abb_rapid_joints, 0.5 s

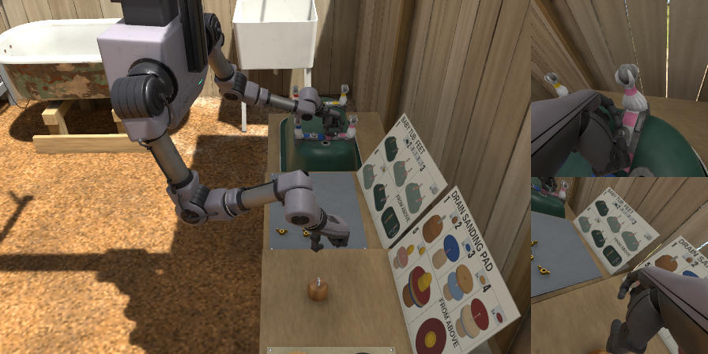R joints 10 -5 107 18 -88 -37, 495 -176 168, 0 0 -100, 76 66 0, 20, tips 15 22 108, 23 71 109, 5 44 74, -11 40 66, -27 38 59. L joints -1 36 66 15 -35 62, 440 617 35, 22 -17 -96, -56 -83 2, 9, tips 16 -29 108, 22 -61 110, 5 -45 64, -12 -43 57, -28 -39 52. Torso joints 589. Base. Camera 550 -1112 1111, -19 77 -60, 98 22 -3
T_ROB_R: MoveAbsJ [9.5,-5.2,107.4,18.4,-87.9,-37.3], vmax, fine, tool0;
T_ROB_R: g_MoveTo 20.4;
T_ROB_R: Set_thumb [15.3,21.7,108.3];
T_ROB_R: Set_index [23.1,70.6,109.2];
T_ROB_R: Set_middle [5.0,43.6,74.2];
T_ROB_R: Set_ring [-11.3,40.0,65.8];
T_ROB_R: Set_little [-27.0,37.5,59.1];
T_ROB_L: MoveAbsJ [-1.0,35.7,66.0,15.1,-34.9,62.2], vmax, fine, tool0;
T_ROB_L: g_MoveTo 9.0;
T_ROB_L: Set_thumb [15.8,-28.8,108.3];
T_ROB_L: Set_index [22.1,-60.9,109.9];
T_ROB_L: Set_middle [5.0,-44.7,64.3];
T_ROB_L: Set_ring [-11.7,-42.6,57.4];
T_ROB_L: Set_little [-27.6,-39.5,51.7];
Set_torso [589.4];
Set_base [0.0,0.0,0.0];

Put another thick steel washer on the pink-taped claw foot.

T_ROB_R: g_MoveTo 20.3;
T_ROB_R: Set_thumb [15.4,22.0,108.4];
T_ROB_R: Set_index [23.3,70.1,109.2];
T_ROB_R: Set_ring [-11.4,40.0,65.7];
T_ROB_R: Set_little [-27.4,37.7,58.7];
T_ROB_L: MoveAbsJ [-0.7,35.4,65.5,14.8,-34.7,62.1], vmax, fine, tool0;
T_ROB_L: g_MoveTo 9.1;
T_ROB_L: Set_thumb [15.9,-27.8,108.2];
T_ROB_L: Set_index [22.1,-61.9,109.8];
T_ROB_L: Set_ring [-11.6,-42.7,57.4];
T_ROB_L: Set_little [-27.2,-39.1,52.1];
